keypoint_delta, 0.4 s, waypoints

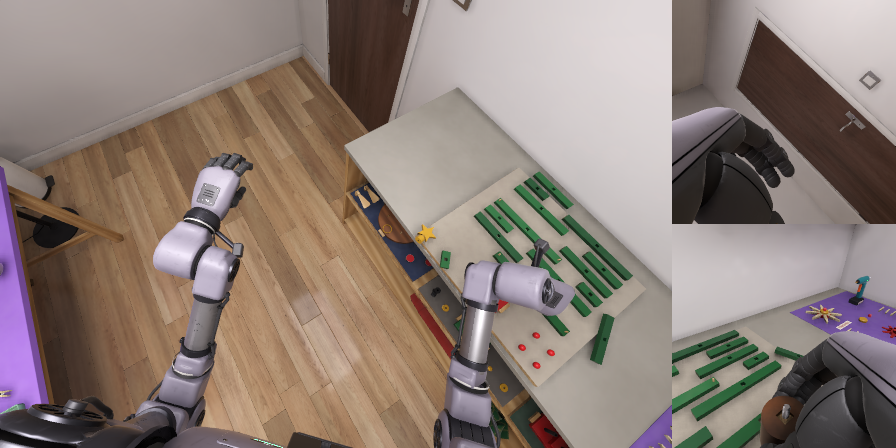R 484 649 110, 25 88 41, 87 -1 -50, 31, tips 15 22 124, 22 67 125, 5 70 125, -12 42 56, -28 40 50. L -214 537 322, 8 72 69, -29 67 -68, 42, tips 15 -18 124, 23 -76 125, 5 -75 125, -13 -76 122, -34 -76 109. Base. Head 13 69. Camera 882, 0 93 36, 100 0 0

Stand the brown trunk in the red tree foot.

R499582500514500492488500508t502514497i500494499m500491497r500500500l500499501 L500500500501498502498504496t500500500i500500500m500501500r500500500l500500500 B500500500
